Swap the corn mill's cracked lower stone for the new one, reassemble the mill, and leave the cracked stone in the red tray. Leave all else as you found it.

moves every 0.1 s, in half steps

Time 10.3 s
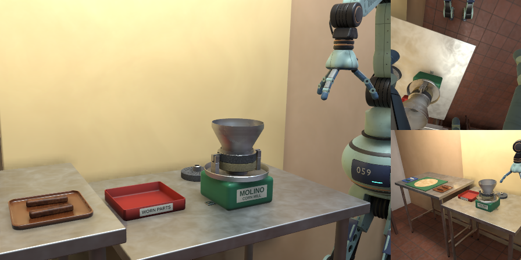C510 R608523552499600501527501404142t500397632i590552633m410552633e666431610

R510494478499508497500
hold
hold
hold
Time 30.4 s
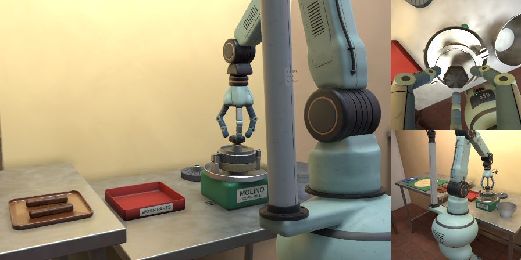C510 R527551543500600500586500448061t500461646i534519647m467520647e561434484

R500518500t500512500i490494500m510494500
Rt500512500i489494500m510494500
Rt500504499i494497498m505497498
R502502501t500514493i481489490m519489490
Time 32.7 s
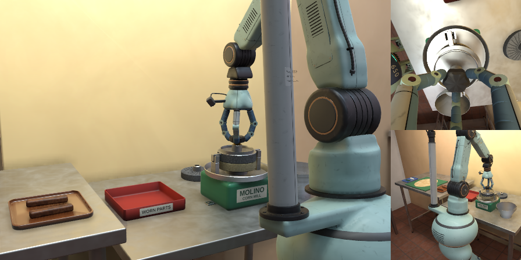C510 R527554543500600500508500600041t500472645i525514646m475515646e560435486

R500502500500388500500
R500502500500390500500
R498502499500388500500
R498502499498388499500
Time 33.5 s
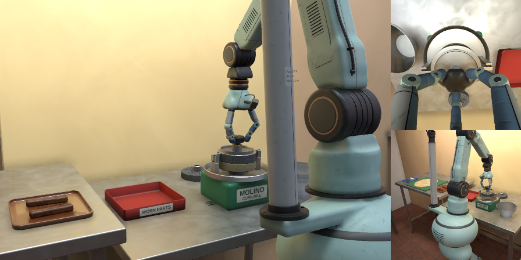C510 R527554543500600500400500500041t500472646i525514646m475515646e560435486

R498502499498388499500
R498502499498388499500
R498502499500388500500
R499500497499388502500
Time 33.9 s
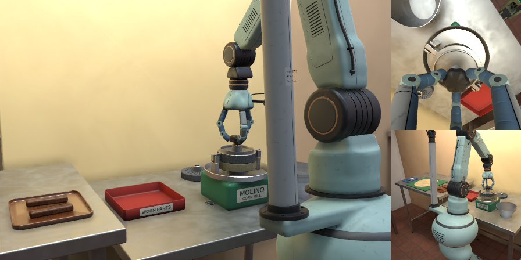C510 R527554543500600500426500433041t500472646i525514646m475515645e560435486

R499500497498388499500m532481480
R499500497498388499500
R499498497500392500500
R499498497500408500500
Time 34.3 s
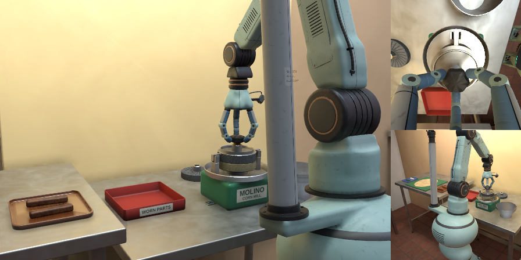C510 R527554543500600500507500400041t500472646i525514646m475514646e560435485

R499498497500430500500
R499498497500462500500
hold
hold
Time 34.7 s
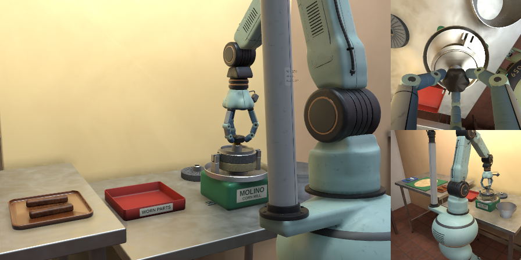C510 R527554543500600501531501405041t500472646i525514646m475515646e560435485

R500500500t500521491i475485486m526485486
Rt500507498i491495497m509495497
R501502498t500499500i501500500m499500500
R500504500498504499500t500497500i502501500m498501500
R500504500498528499500t500496500i504502500m496502500
R500502500500556500500t500495500i505503500m495503500
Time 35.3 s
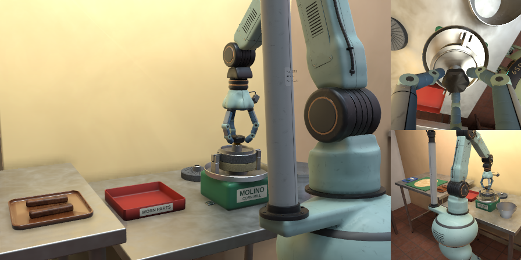C510 R527554543500600500523500403048t500468646i528515646m472516646e560435486

R500500500502584501500
R500500500502606501500
R500500500500616500500m499501501
R500500500500620500500
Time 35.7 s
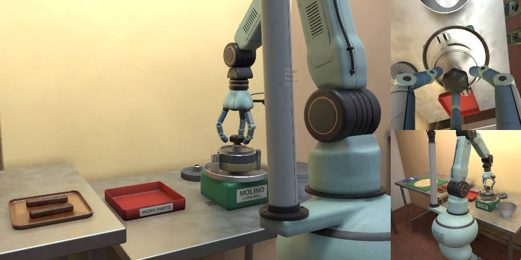C510 R527554543500600500451500413056t500464646i532517646m468518646e560435486

R500500500500616500500
R498500499500618500500
R500500500500618500500
R500500500500620500500
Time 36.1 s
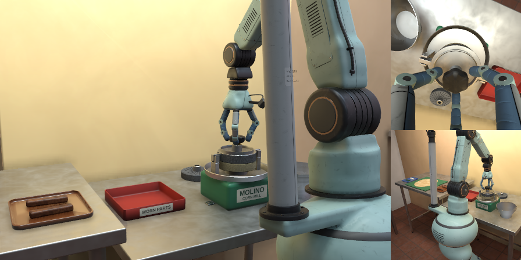C510 R527554543500600500402500482057t500464646i532518646m468519647e560435486

R500500500500618500500
R500500500500618500500
R500500500500616500500
R500500500500618500500
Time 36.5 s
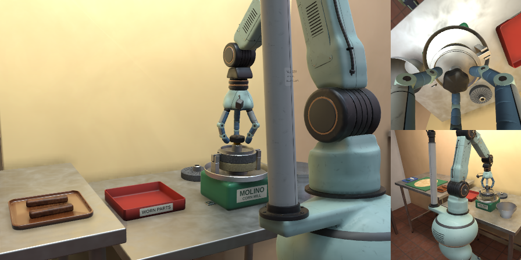C510 R527554543500600500417500555057t500464646i532518646m468519647e560435486

R500500500500620500500
R500500500500620500500
R500500500500618500500
R500500500502618501500
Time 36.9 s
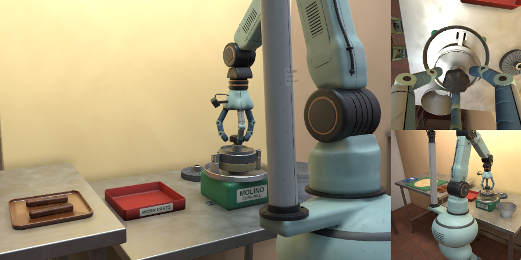C510 R527554543500600500501500600057t500464646i532518646m468519647e560435486

R500500500503618499500
R500500500500616500500
R500500500500618500500
R500500500500620500500
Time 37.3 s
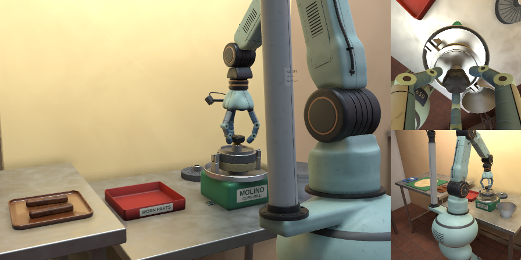C510 R527554543500600500570500571057t500464646i532518646m468519647e560435486

R500500500500620500500
R500500500500616500500t500505501i495498501m506497500
R500500500502596501500t500511501i490495501m511494500
R500500500503572499500i490495500
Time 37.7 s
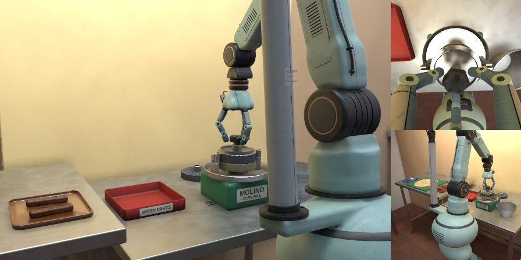C510 R527554543500600500599500486047t500469647i528516647m473516647e560435486

R500500500500540500500t500507498i491495497m509494497
R500500500500510500500t500516492i479488489m521486488
R500500500500476500500t500521490i473485485m526483485
R500498500500444500500t500518492i477488488m522486488
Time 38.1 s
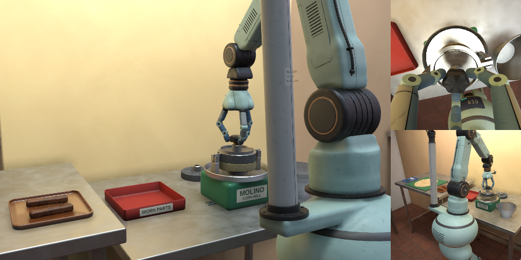C510 R527554543500600500597500476042t500471646i525514646m475514647e560435486

R500498500500414500500t500522489i472484484m528483483
R500498500500392500500t500526488i469482481m532481480
R500498500500384500500t500527487i467481479m534481478
R500498500498380499500
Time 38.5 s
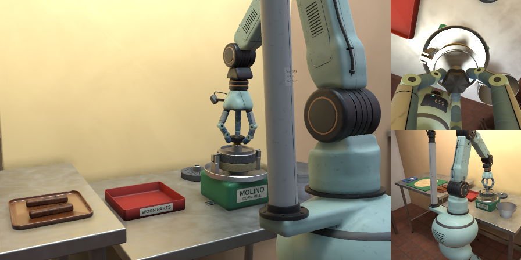C510 R527554543500600500588500548041t500472646i525514646m475514646e560435486

R500498500498382499500
R500498500500384500500m533480478
R500498500499382502500
R500498500500382500500
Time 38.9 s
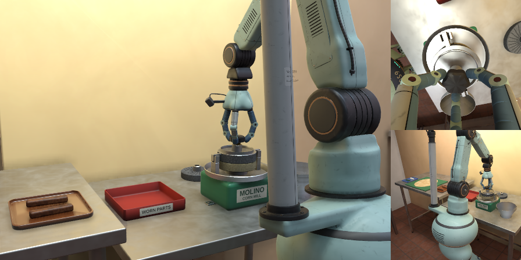C510 R527554543500600500519500598041t500472646i525515646m475514646e560435486

R500498500500382500500
R500498500498382499500
R500498500498380499500
R500498500500382500500
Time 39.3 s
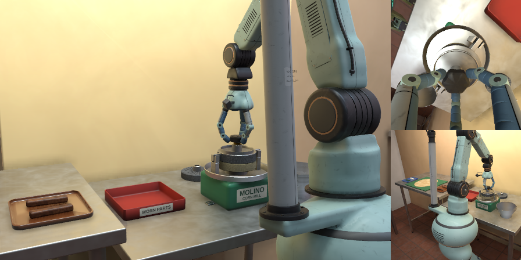C510 R527554543500600500436500577041t500472646i525514646m475514646e560435486

R500498500500382500500
R500498500498382499500
R500498500498382499500
R500496500500380500500i468480480m534481478
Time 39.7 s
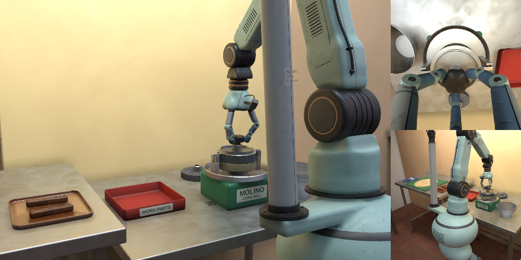C510 R527554543500600500400500499041t500472646i525514646m475514646e560435486

R500496500500382500500
R500496500500382500500
R501496498500382500500
R501494498500382500500
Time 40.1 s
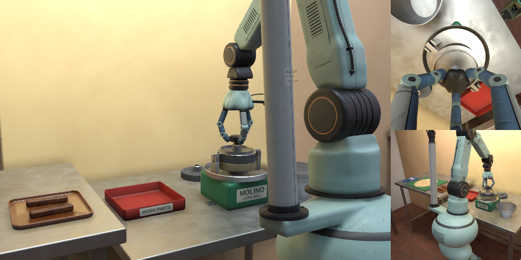C510 R527554543500600500428500430041t500472646i525514646m476515646e560435486

R500494500498382499500
R500494500500384500500
R500492500500402500500
R501492498500426500500
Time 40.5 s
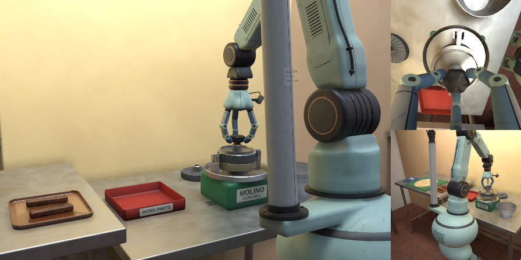C510 R527554543500600500514500401041t500471646i525514646m476515646e560435486

R500492500500460500500
hold
hold
R500494500t500521491i474485486m526484485
R501496498t500507498i491495497m509494497
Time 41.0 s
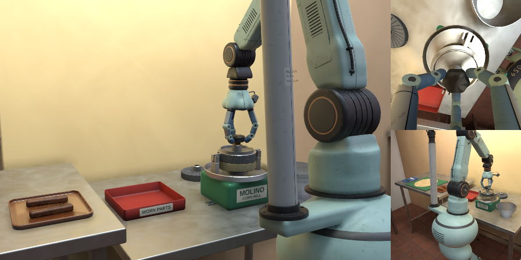C510 R527554543500600500531500405041t500472646i525514646m476515646e560435486

R501498498t500499500i501500500m499500500
R500498500500504500500t500497500i502501500m497502500
R500500500500528500500t500496500i504502500m496502500
R500500500500556500500t500494500i505504500m494503500
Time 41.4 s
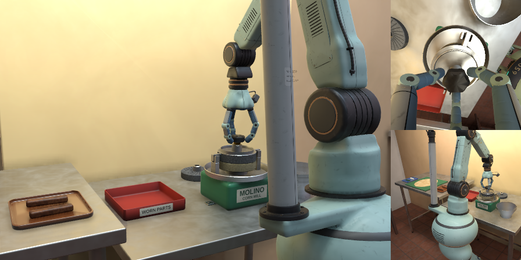C510 R527554543500600500523500403048t500468646i529515647m473516647e560435486

R501500498501586498500t500496500i504503500
R501500498501606498500i502502500m497501500
R500502500500616500500
R500500500502616501500
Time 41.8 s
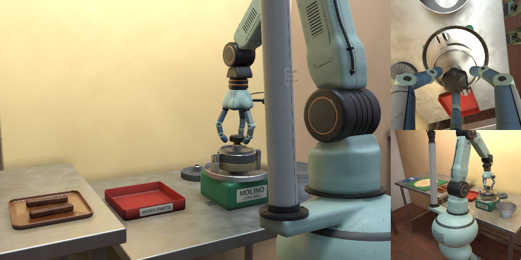C510 R527554543500600500461500408057t500464646i532518647m468518647e560435486

R500500500500618500500
R500500500500620500500
R500500500500620500500
R500500500500618500500
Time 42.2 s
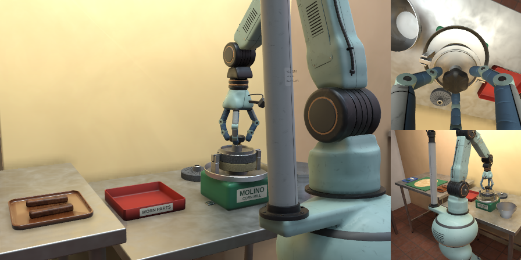C510 R527554543500600500402500482057t500464646i532518647m468518647e560435486

R500500500500618500500
R500500500500618500500
R500500500500620500500
R500500500500620500500
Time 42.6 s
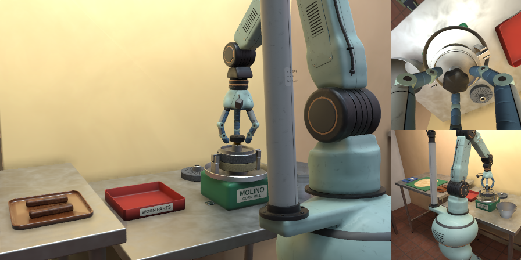C510 R527554543500600500424500565057t500464646i532518647m468518647e560435486

R500500500500618500500
R500500500500620500500
R500500500501616498500
R500500500501620498500
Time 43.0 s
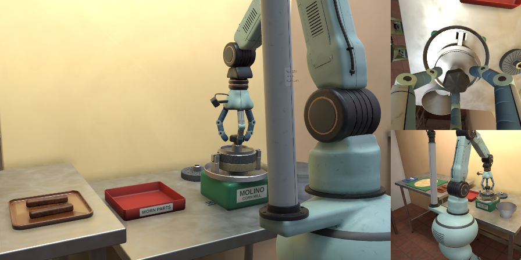C510 R527554543500600500491500600057t500464646i532518647m468518647e560435486

R500500500502618501500
R500500500502618501500
R500500500500618500500
R500500500500618500500
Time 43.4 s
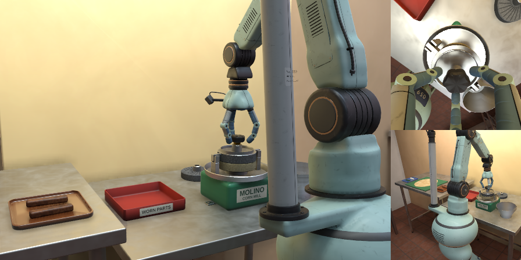C510 R527554543500600500579500561057t500464646i532518647m468518647e560435486

R500500500502618501500
R500500500502616501500t500506500i494497500m506497500
R500500500500596500500t500503500i496498499m504498499
R500500500500572500500t500512497i484491495m516491495
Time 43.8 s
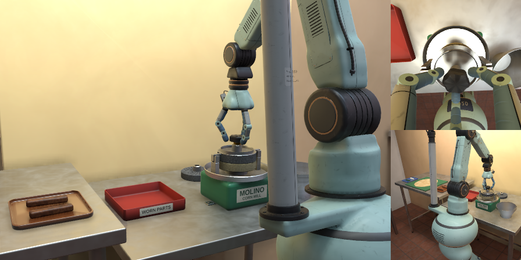C510 R527554543500600500600500492051t500467646i530517647m471517647e560435486

R500500500500540500500t500505500i496498500m505497500
R500500500500508500500t500499500i500500501m500500501
R500500500500474500500t500510497i485493495m514492495
R500500500500446500500t500521491i472485485m527484485
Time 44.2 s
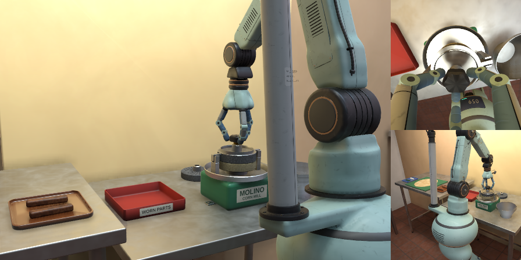C510 R527554543500600500597500475044t500470646i526515647m474514647e560435486

R500500500500416500500t500528487i466480478m534481478
R500500500500392500500
R500498500500384500500t500526488
R500498500498382499500
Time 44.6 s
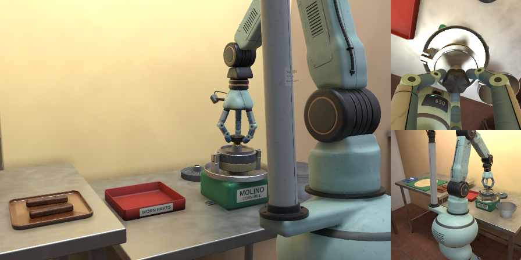C510 R527554543500600500589500547041t500472645i525515646m475514646e560435486

R500498500500382500500
R500498500500380500500
R500498500500380500500
R500498500500382500500
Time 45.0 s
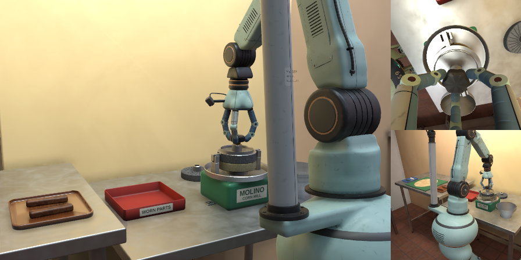C510 R527554543500600500519500598041t500472645i525515646m475514646e560435486

R500498500500382500500
R498498499500380500500
R498498499500382500500m534483479
R500498500500382500500i469479480
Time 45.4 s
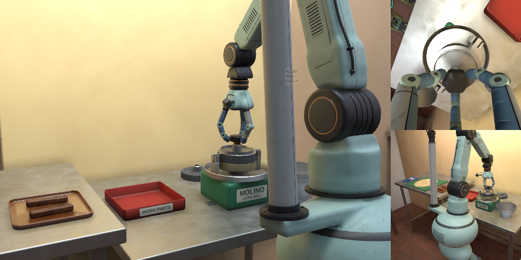C510 R527554543500600500437500578041t500472646i524515646m475514646e560435486

R500498500500382500500
R498498499498382499500
R498498499498382499500
R498498499500380500500
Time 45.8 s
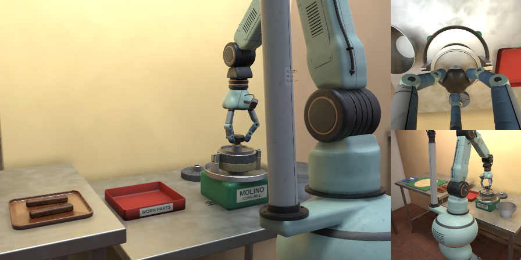C510 R527554543500600499400500500041t500472646i525514646m475514646e560435486

R499498497500380500500
R501496498500380500500
R501496498500382500500
R501496498500382500500
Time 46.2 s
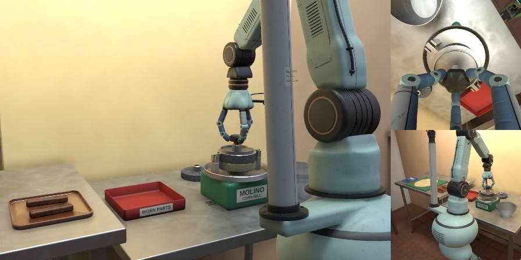C510 R527554543500600500436500423041t500472646i525514646m476514646e560435486

R501494498500380500500
R501494498498384499500
R501494498498404499500
R500494500500428500500
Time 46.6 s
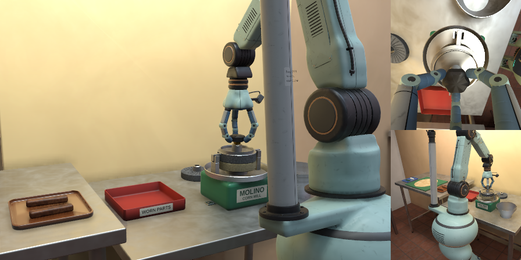C510 R527554543500600500513500401041t500472646i525514646m476514646e560435486

R500494500500460500500
Ri467481479
hold
hold
Rt500513495i482489492m518491492
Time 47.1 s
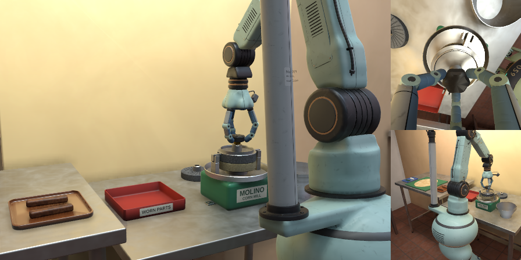C510 R527554543500600500531500405041t500472646i525514646m476514646e560435486

R501496498t500499500i500499500m500499500
R501498498t500498500i502501500m498501500
R500500500500504500500t500497500i503502500m497502500
R500502500500526500500t500495500i504503500m495503500
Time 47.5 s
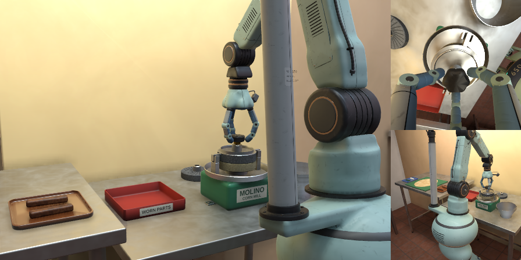C510 R527553543500600500527500404048t500468646i529516646m473516646e560435486

R500502500500554500500t500495500m495503500
R500500500500586500500
R500500500500606500500
R500500500500616500500
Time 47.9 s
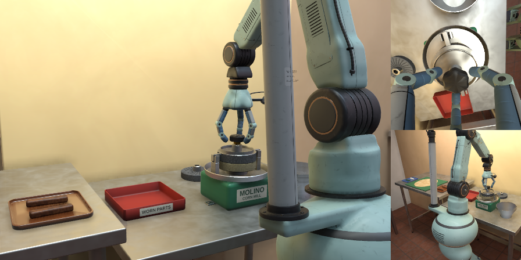C510 R527553543500600500462500408056t500464646i531518647m469518646e560435486

R500500500500618500500
R500500500502620501500
R500500500503618499500
R500500500500618500500
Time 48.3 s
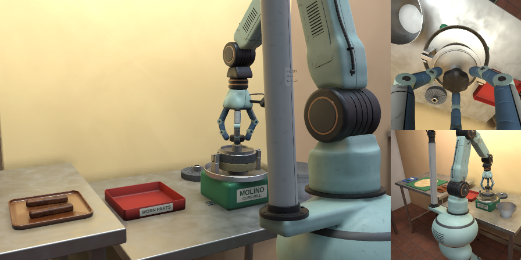C510 R527553543500600501404500471057t500463646i531518647m468518646e560435485

R500500500500620500500t500500501
R500500500500618500500
R500500500500618500500
R500500500500618500500
